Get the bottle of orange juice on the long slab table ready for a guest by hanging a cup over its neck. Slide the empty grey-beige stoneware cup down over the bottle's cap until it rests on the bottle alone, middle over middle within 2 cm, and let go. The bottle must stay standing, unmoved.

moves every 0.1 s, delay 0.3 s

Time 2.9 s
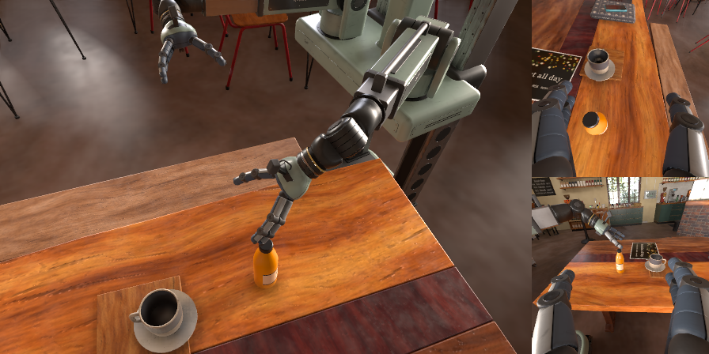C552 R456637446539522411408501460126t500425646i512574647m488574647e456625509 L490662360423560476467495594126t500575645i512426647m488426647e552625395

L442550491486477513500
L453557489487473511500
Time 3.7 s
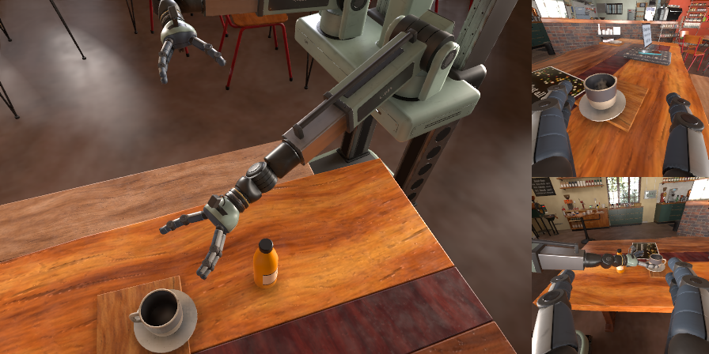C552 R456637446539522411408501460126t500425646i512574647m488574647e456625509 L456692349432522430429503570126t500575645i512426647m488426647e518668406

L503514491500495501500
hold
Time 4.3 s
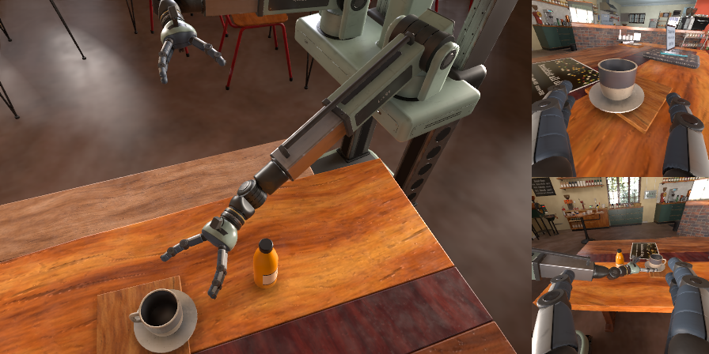C552 R456637446539522411408501460126t500425646i512574647m488574647e456625509 L458704343443517420418500558126t500575645i512426647m488426647e512683405

hold
hold
L500498500
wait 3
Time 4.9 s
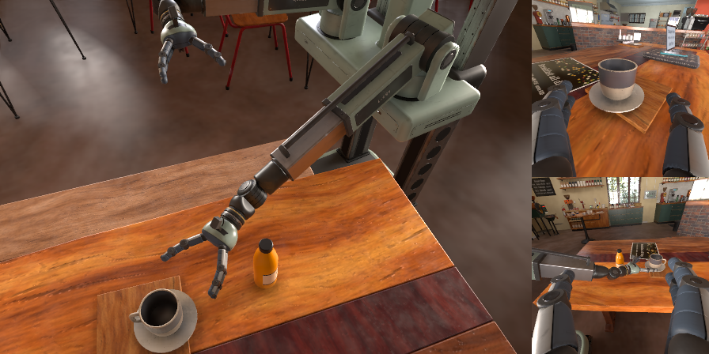C552 R456637446539522411408501460126t500425646i512574647m488574647e456625509 L459704343443517420418500558126t500575645i512426647m488426647e512683405

L497502495t500495500i500506500m500506500
L494504488t500491501i500506501m500506501
L489507478t500493503i500505502m500505502
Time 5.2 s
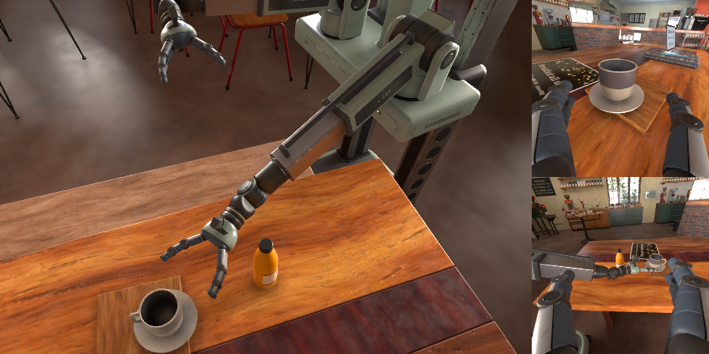C552 R456637446539522411408501460126t500425646i512574647m488574647e456625509 L458704343443517420418500558126t500575645i512426647m488426647e512683405

L484509472t500498500i500503500m500503500
L480509468t500499499i500503499m500503499
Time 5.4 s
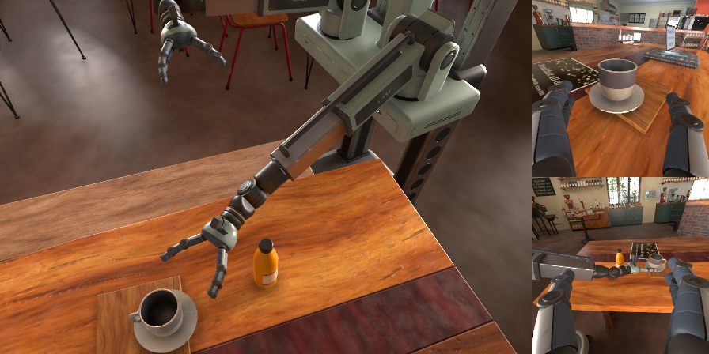C552 R456637446539522411408501460126t500425646i512574647m488574647e456625509 L458704342443517420419500558126t500574646i512427647m488427647e512683405

L478509467t500500498i500502499m500502499
L479507469t500498499i500502499m500502499
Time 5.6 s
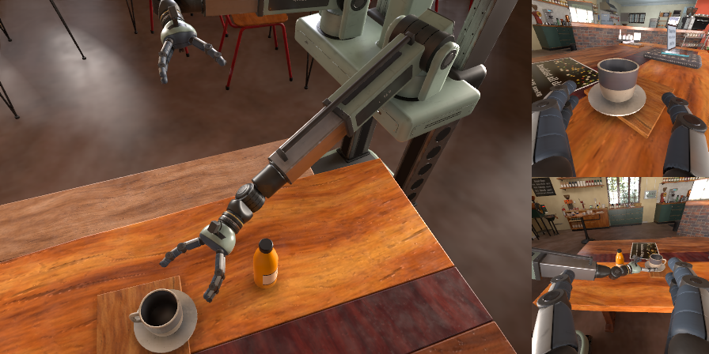C552 R456637446539522411408501460126t500425646i512574647m488574647e456625509 L457705339443517420419500558120t500568647i512431647m488431647e510684402

L482505473t500497500i500503500m500503500
L486503480t500496500
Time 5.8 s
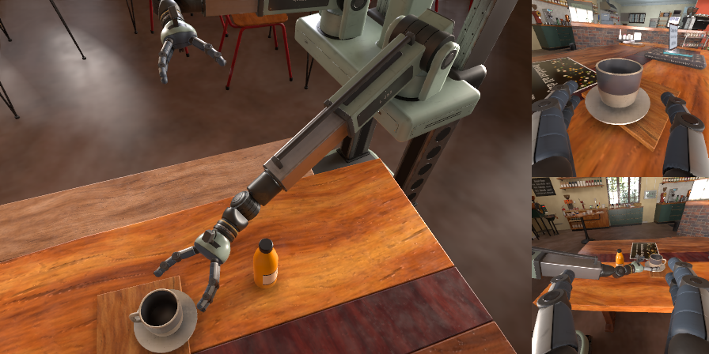C552 R456637446539522411408501460126t500425646i512574647m488574647e456625509 L454707334443517420418500558117t500568647i512434648m488434648e506686397

L490502486t500492501i500506501m500506501
L494500492t500499500i500501500m500501500
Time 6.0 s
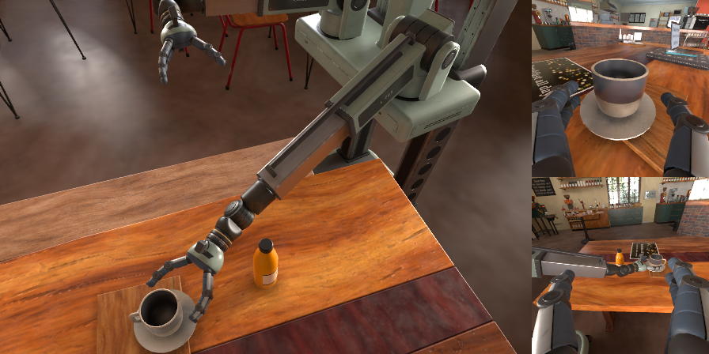C552 R456637446539522411408501460126t500425646i512574647m488574647e456625509 L450708328443517420418500558115t500567646i512435647m488435647e503688392

Lt500495501i500505501m500505501
Lt500503499i500498499m500498499
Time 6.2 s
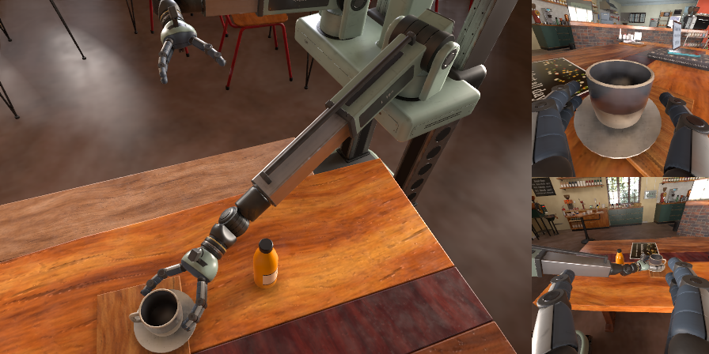C552 R456637446539522411408501460126t500425646i512574647m488574647e456625509 L447709324443517420418500558111t500565646i512437647m488437647e500689388

Lt500496500i500503500m500503500
Lt500503499i500498499m500498499
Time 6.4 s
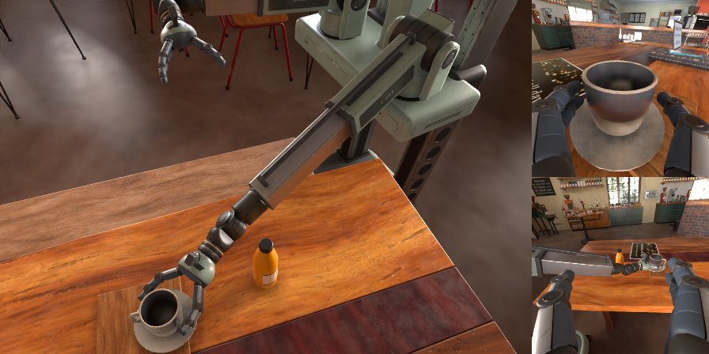C552 R456637446539522411408501460126t500425646i512574647m488574647e456625509 L446710323443517420418500558104t500561646i512439647m488439647e498689386

hold
Lt500490499i500510499m500510499
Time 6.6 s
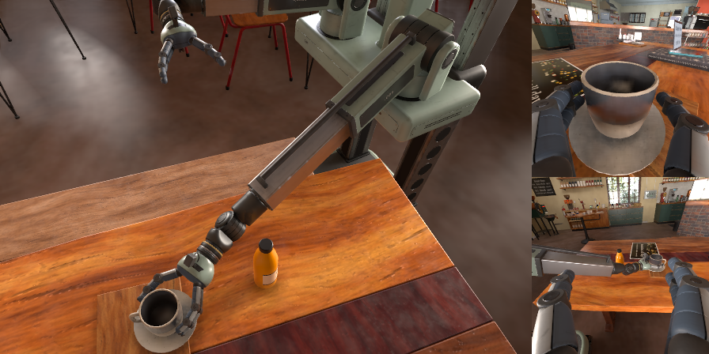C552 R456637446539522411408501460126t500425646i512574647m488574647e456625509 L446710322443517420418500558104t500561646i512440647m488440647e498689386

Li500511500m500511500
Lt500488500i500512500m500512500
Lt500493500i500512500m500512500
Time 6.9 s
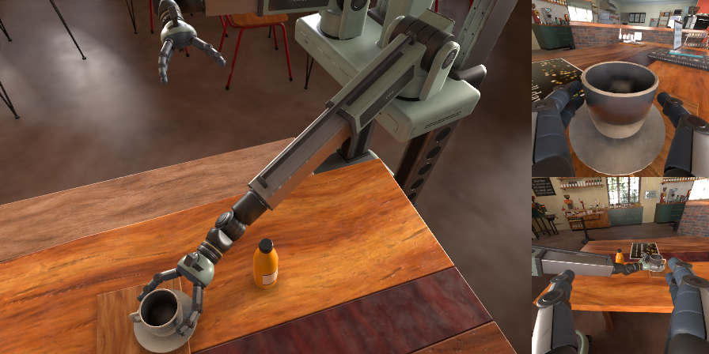C552 R456637446539522411408501460126t500425646i512574647m488574647e456625509 L446710322443517420418500558106t500562646i512439647m488439647e498689386

Li500511500m500511500
Lt500501500i500501500m500501500
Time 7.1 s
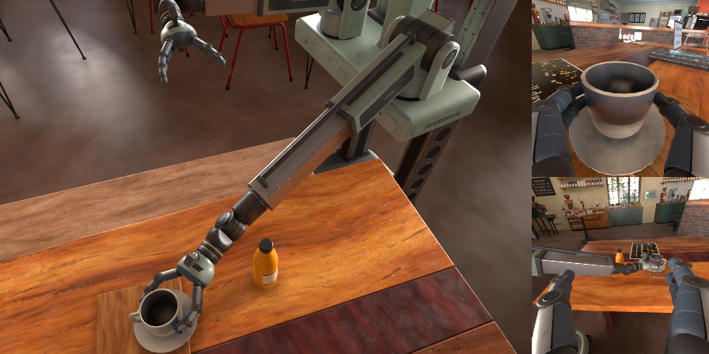C552 R456637446539522411408501460126t500425646i512574647m488574647e456625509 L446710322443517420418500558087t500552645i512448647m488448647e498689386

Lt500497501i500504500m500504500
Lt500485500i500510499m500510499
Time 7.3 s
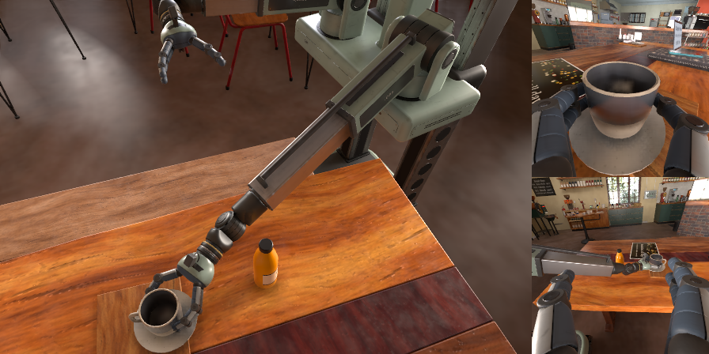C552 R456637446539522411408501460126t500425646i512574647m488574647e456625509 L446710322443517420418500558080t500550646i512453647m488453647e498689386

Lt500477499i500517499m500517499
hold
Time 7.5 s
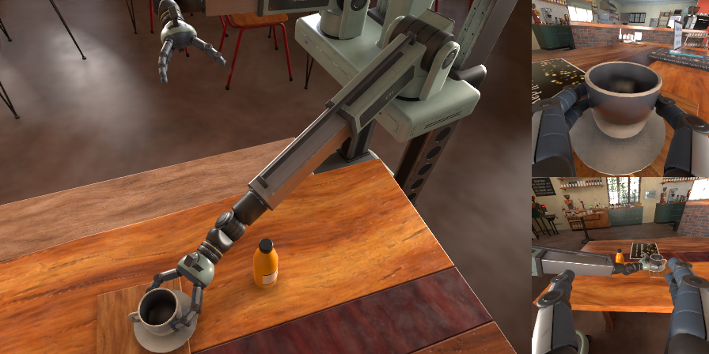C552 R456637446539522411408501460126t500425646i512574647m488574647e456625509 L446710322443517420418500558080t500551646i512454647m488454647e498689386

Lt500473496i500522497m500522497
hold
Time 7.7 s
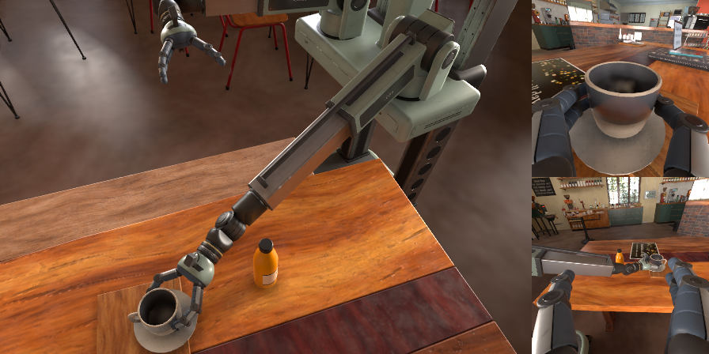C552 R456637446539522411408501460126t500425646i512574647m488574647e456625509 L446710322443517420419500558077t500550646i512455646m488455646e498689386

L500498500
L500494500
L500489500
L501481501499500499500
L504477502496500494500
